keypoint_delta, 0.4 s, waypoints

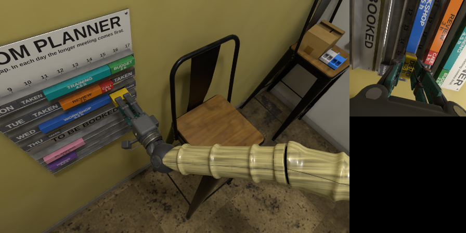R -104 584 418, -60 -3 80, 2 -100 -3, 25. Base. Camera 1633, 9 84 54, 99 -11 0

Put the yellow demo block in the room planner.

R493500509501476499500525500 B500500500
